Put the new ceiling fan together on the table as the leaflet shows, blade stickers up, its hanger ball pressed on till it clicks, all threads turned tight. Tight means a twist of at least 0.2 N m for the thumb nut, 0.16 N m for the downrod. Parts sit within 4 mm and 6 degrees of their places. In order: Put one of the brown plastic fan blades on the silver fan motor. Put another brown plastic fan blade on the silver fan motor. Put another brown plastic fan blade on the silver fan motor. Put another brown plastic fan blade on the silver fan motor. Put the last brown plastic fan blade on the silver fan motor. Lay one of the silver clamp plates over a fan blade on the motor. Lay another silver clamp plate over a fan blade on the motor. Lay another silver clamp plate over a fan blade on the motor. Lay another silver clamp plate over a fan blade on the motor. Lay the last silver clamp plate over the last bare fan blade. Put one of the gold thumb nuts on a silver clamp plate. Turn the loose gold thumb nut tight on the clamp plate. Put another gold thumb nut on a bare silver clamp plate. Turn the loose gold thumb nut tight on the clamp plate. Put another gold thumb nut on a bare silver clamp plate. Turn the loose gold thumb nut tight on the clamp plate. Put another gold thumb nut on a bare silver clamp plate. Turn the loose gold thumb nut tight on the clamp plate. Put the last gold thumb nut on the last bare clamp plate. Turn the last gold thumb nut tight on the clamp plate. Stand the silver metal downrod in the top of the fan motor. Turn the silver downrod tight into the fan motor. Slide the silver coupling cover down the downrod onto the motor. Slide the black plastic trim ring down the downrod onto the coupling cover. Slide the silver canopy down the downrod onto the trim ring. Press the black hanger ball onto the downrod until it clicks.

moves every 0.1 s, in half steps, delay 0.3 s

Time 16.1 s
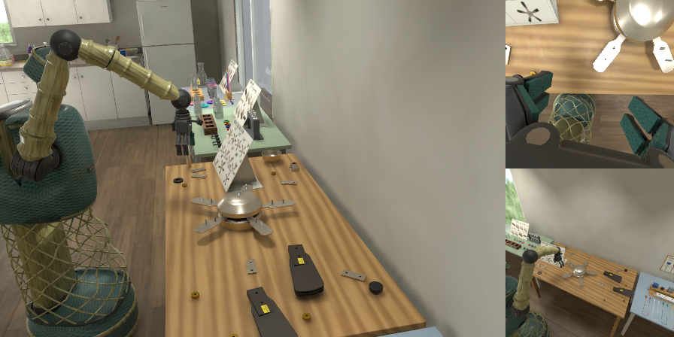C522 R417660705500600500490500400112e323538667

hold
R502504493500498500500
R507512481500492500460
R515528460500484500460
R526544435500476500460
R534558414500468500464
R538566400500462500500
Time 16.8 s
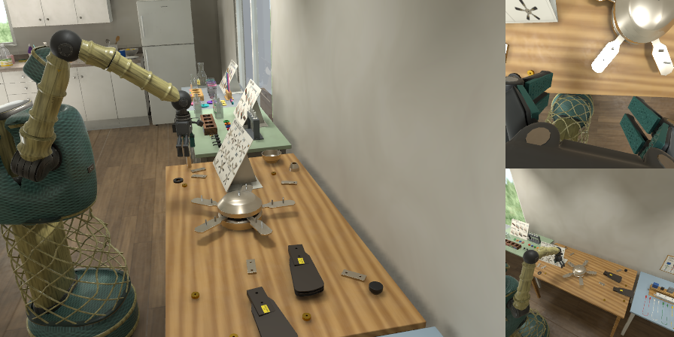C522 R418662702500600500495500400111e324538665

R538570396500460500500
R538570396499460498500
R540572395499458498500e544556408
R540572393499458498500e542562407
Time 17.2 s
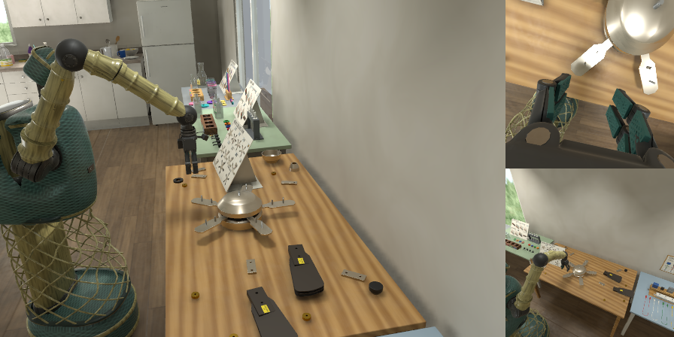C522 R425675683499600500520500402070e333545651

R540570395499460498500e537564413
R539568398499460498500e533566418
R534560409497464499500e526560431
R530552421497470499500
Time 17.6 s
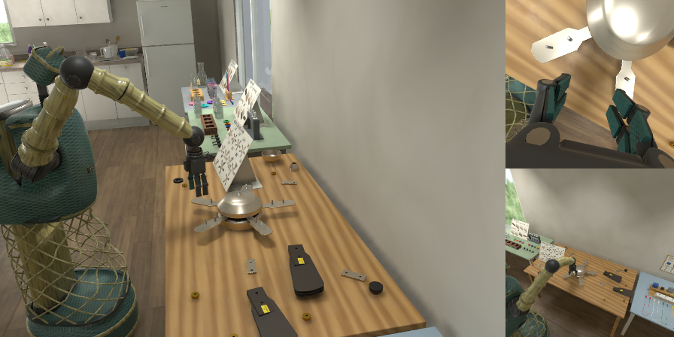C522 R434691660499600501549501413070e343557631

R522536443499478498500
R512522465499486498500
R508508485499492498500
hold
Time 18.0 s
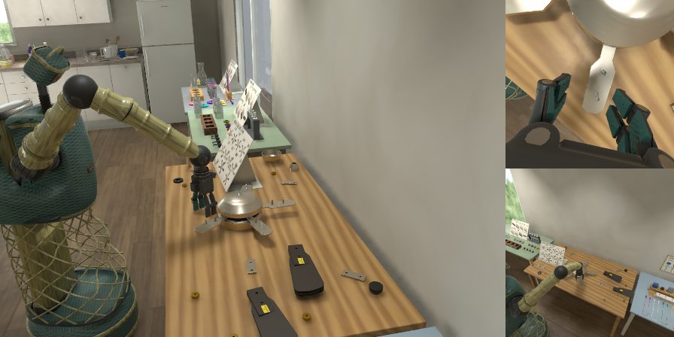C522 R441703641499600500569501428070e349571615

R500500500
hold
hold
hold
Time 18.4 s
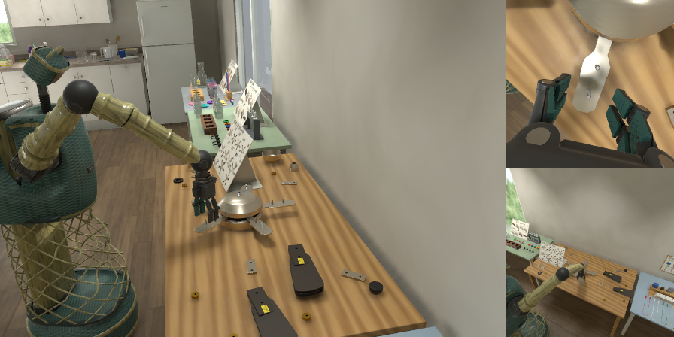C522 R442705638500600500573501431070e351575611

hold
hold
R501498502
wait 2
R499502503
R499512503
R501526502
R501538502
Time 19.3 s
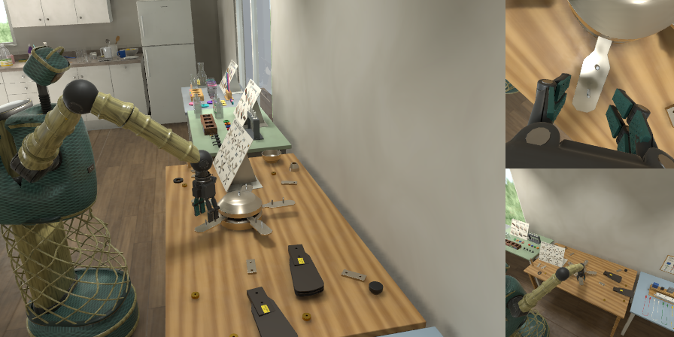C522 R442705638500600500573500431070e350574611

R501544502
R500540500
R500530500
R498516501
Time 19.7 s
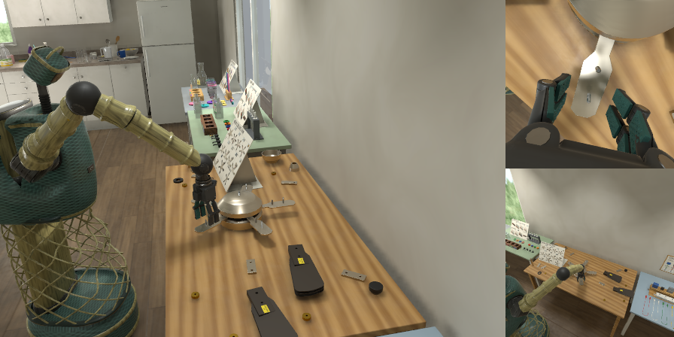C522 R442710638500600500573500431070e353577612

hold
hold
R501498502500500500470
hold
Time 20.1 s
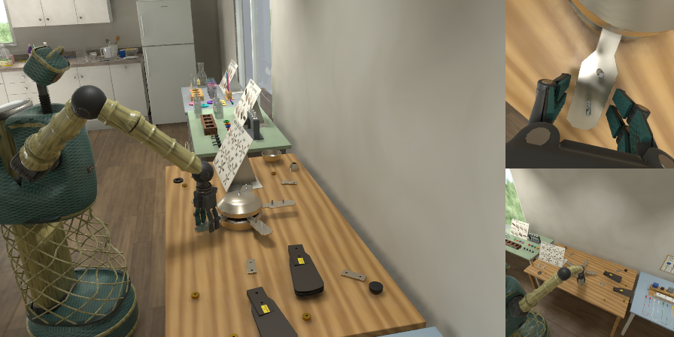C522 R442717638500600500573500431070e356580612

hold
hold
hold
hold
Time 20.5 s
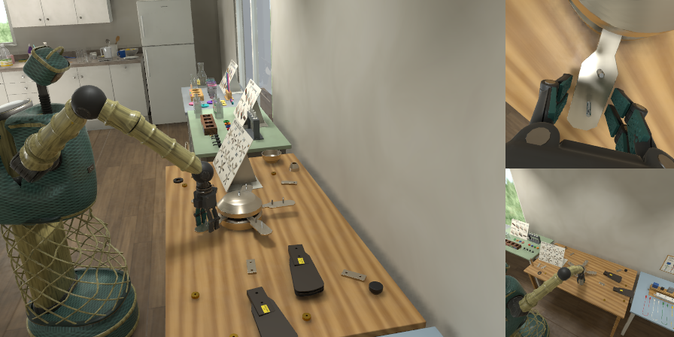C522 R442717638500600500573500431056e356580612

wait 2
R495500506498502501500
R492500509498506501500
R486500515498512501500
R481500521500518500500
R477500528500522500500
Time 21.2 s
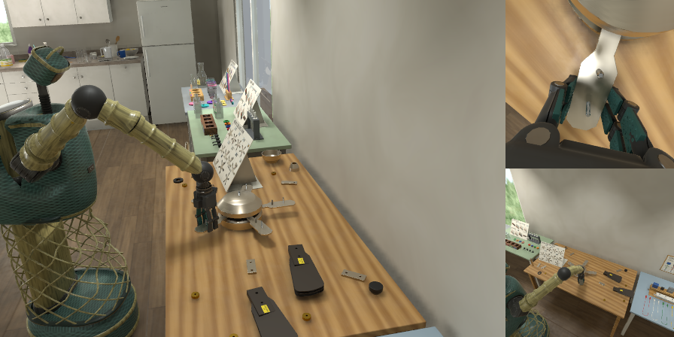C522 R442717638500600500572500431049e356579613

R477500533501524502500
R477500533501522502500
R477500533501522502500e500484527
R481500531501520502500e501488523
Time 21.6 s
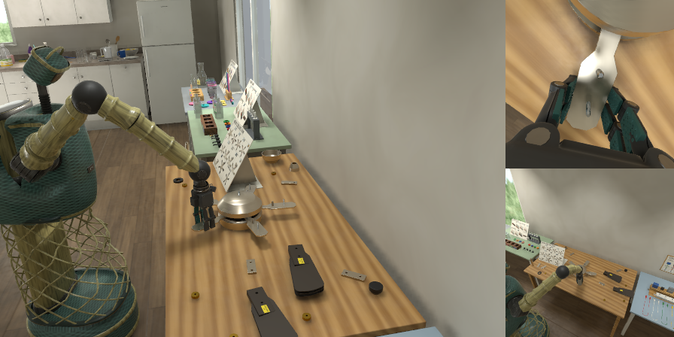C522 R439717642501600500564499423050e355576617

R483500526501516502500
R490500520501512502500
R492500515501508502500
hold
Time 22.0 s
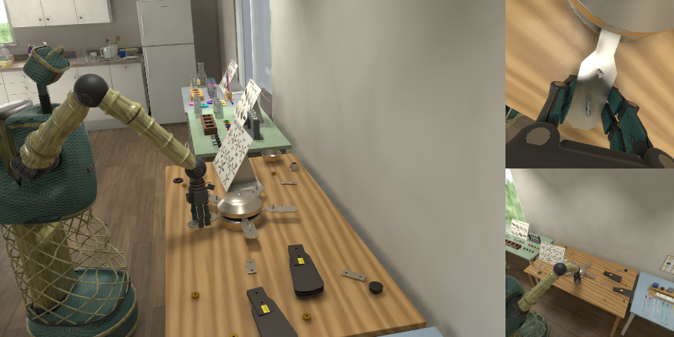C522 R434717648501600499550499413049e355572624

hold
hold
R500500500500500500500
hold
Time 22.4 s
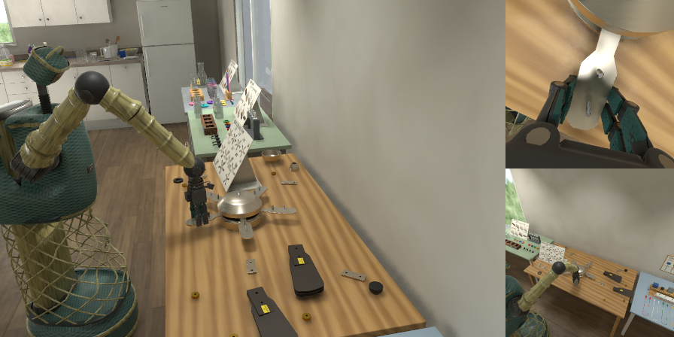C522 R433717651500600499545499411049e355570627

hold
hold
hold
hold
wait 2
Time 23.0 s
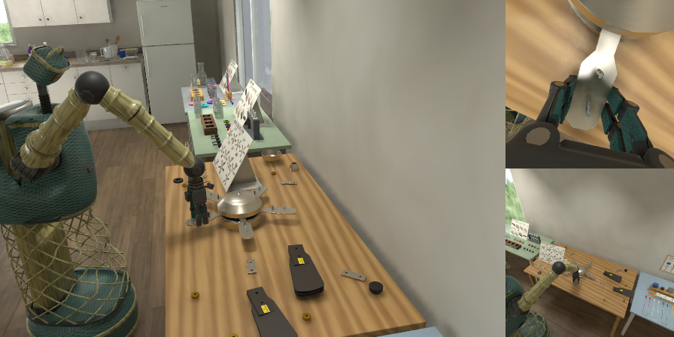C522 R433717651500600499545499411049e355570627

R500500500500500500520
hold
hold
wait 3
R500498500
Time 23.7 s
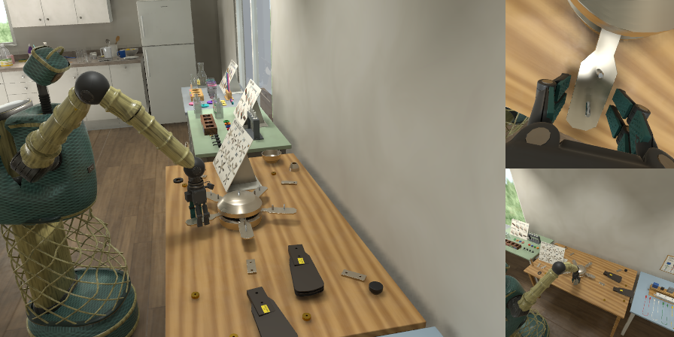C522 R433717651500600499545499411070e355571627

R500490500e500492500
R500478500e500478500
R499464503e500464500
R499454503e498456501
R500448500e496452499
R500450500e496454499
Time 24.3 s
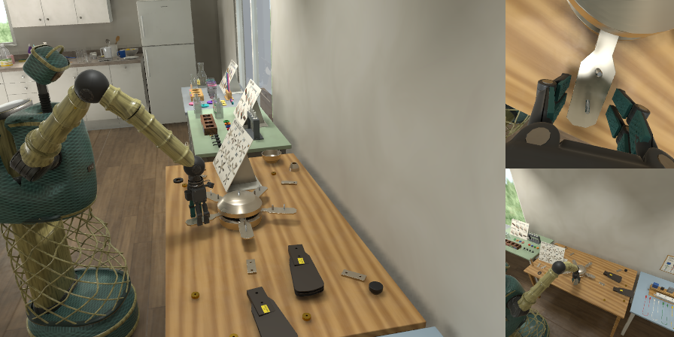C522 R433715651500600499545499411070e355568627

R500454500e498458501
R500462500e500462500
R500462500e502462499
R500458500e500458500
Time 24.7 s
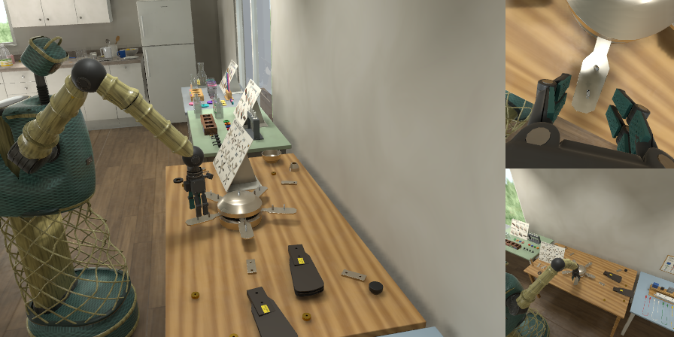C522 R433704651500600499545499411070e354558626

R499458503e500458500
R499458503e500460500
R500462500e502460499
R500462500e503460501
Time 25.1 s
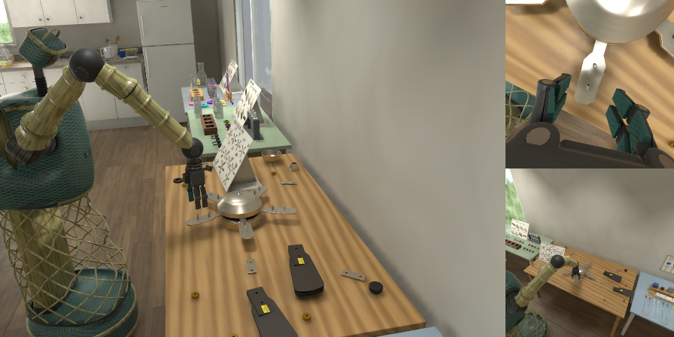C522 R433695651500600499545499411070e354550626

R500466500e504462501
R500478500e506474500
hold
hold
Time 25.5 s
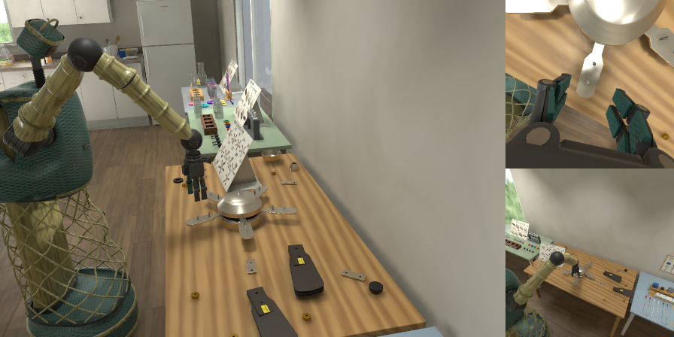C522 R433687651500600499545499411070e355541626

hold
hold
hold
B502500501
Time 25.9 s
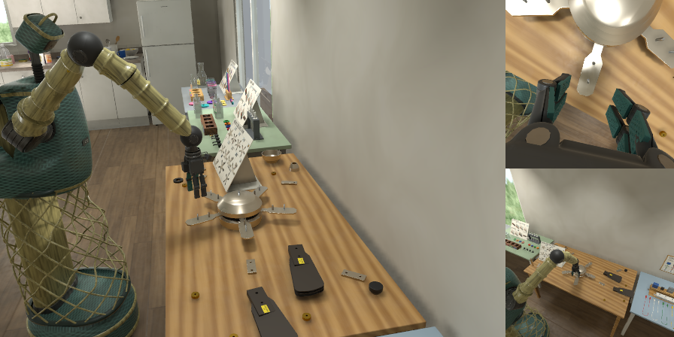C522 R433684651500600499545499411070e356538627

B509500507
B521500517
R505502503 B534501527
R508504504 B544501535
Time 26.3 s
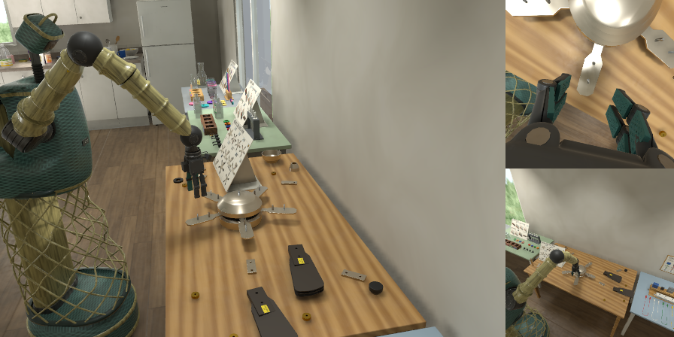C522 R433684651500600499545499411070e356538627

B551502538
R499500503 B554502541
B554502541
R501500502 B549502537
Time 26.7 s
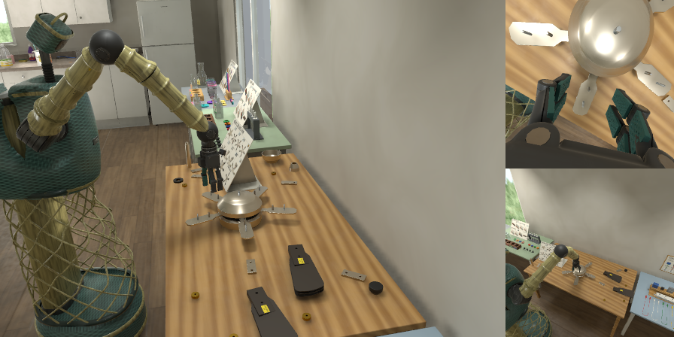C522 R452684664501600500552499414070e376537634

B541501531
B530501521
B516500512
R495494497
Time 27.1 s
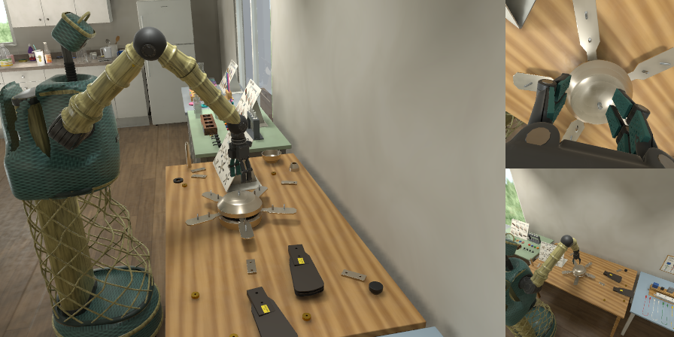C522 R480684688500600499562499421070e408538649

hold
hold
hold
hold
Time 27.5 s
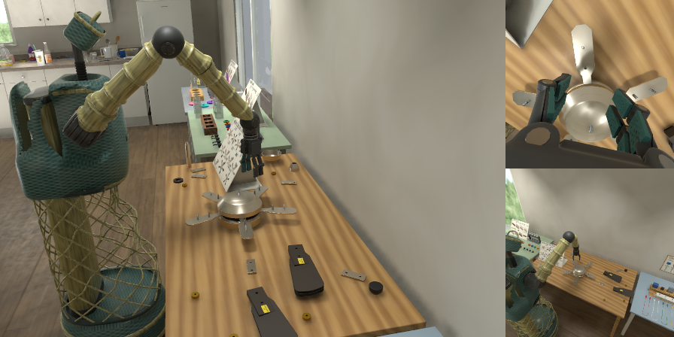C522 R489684697500600499565499424070e419538655

hold
R499498498
R505502488500496500500
R512508471500492500500
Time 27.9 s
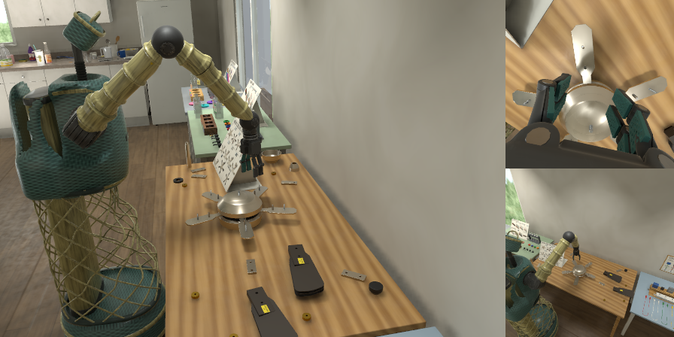C522 R489684697500600499565499424070e419538655

R522514443500486500500
R530518417500478500500
R539524398500472500500
R544528386500468500500
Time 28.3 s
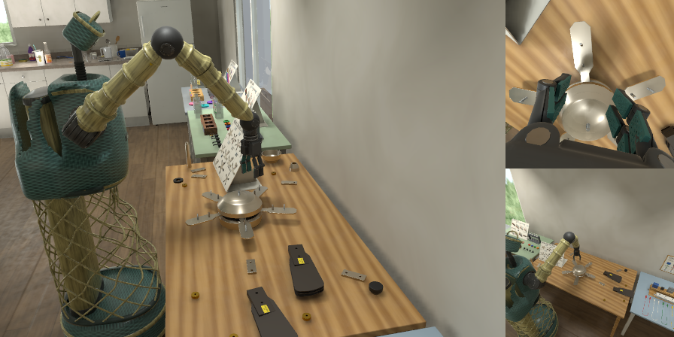C522 R490685694500600499567499426070e420539652

R546530381500468500500e504558400
R548528380499468498500e501560403
R546528381499466498500
R546526381499466498500
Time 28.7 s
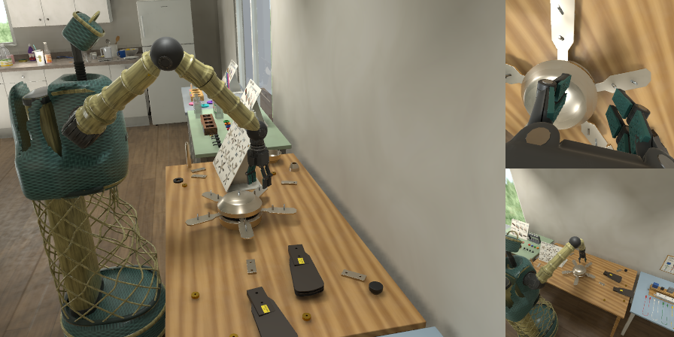C522 R498690673500600500580500441070e422547635

R545528383498468501500
R544528381498468501500
R547528382499468498500e495570439
R546528381499468498500e497574442
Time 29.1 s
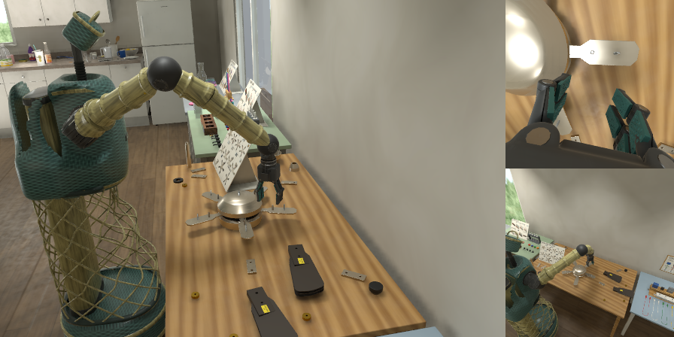C522 R508696647500600501593500463070e421561615

R543526384499468498500
R544524387499468498500
R537522404497474499500
R529518426497480499500
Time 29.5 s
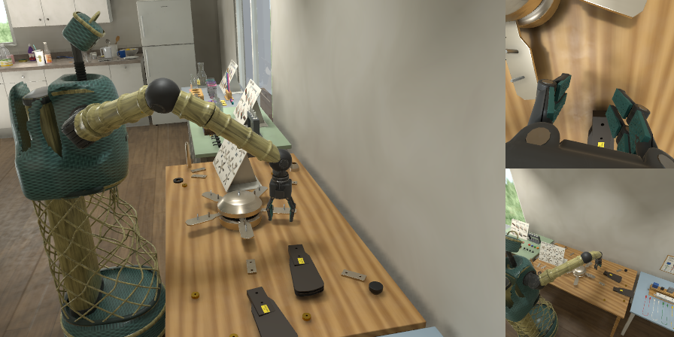C522 R518702621499600501599501486070e421577602

R520510452499486498500
R512504473499492498500
R505500490
R502498499497498499500
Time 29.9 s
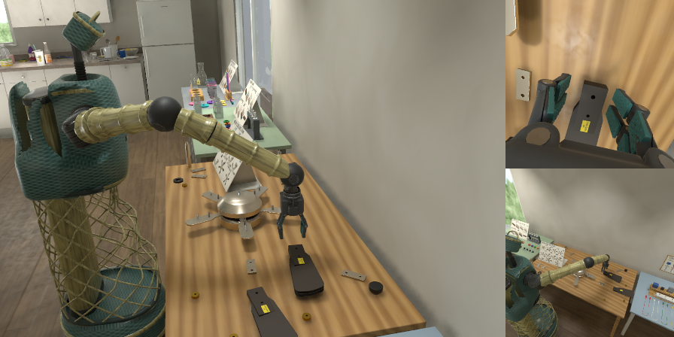C522 R526708599499600500600501506070e422590597

hold
hold
hold
R501498502
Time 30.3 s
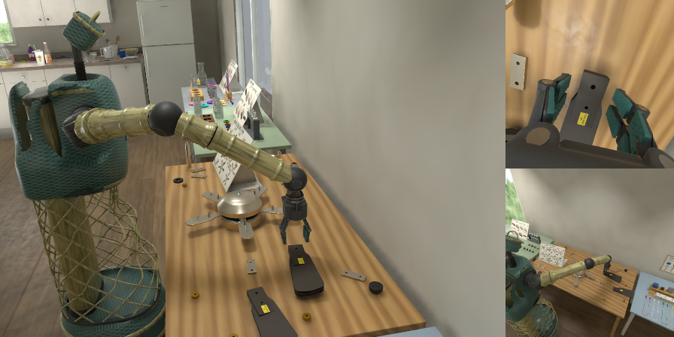C522 R528708595500600500599500510070e423592597

R503496503
hold
hold
hold
R501510502
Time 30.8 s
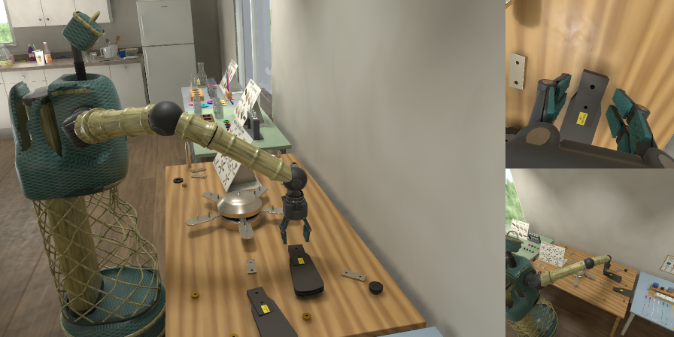C522 R528708595500600500599500511070e423592597

R503524501
R503540501
R503548501502500499500
R503540501
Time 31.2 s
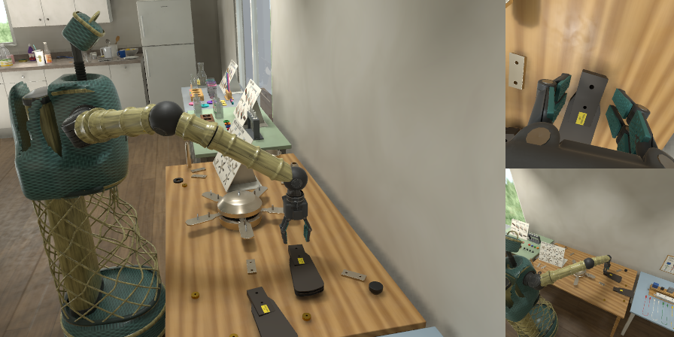C522 R529709595500600500599500511070e424593597

R501528502
R499512503
Re496506493
hold
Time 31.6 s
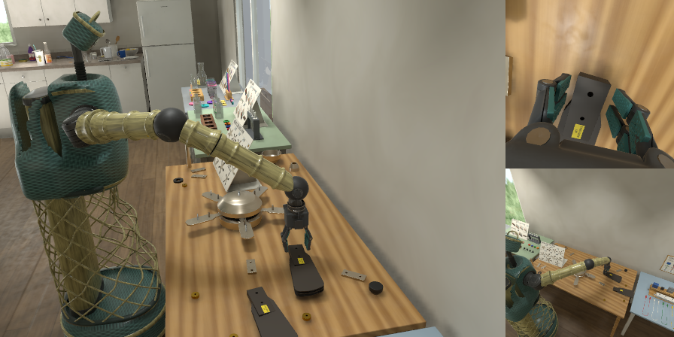C522 R530718595500600501599500511070e426599599

R498500501500500500473
hold
hold
hold
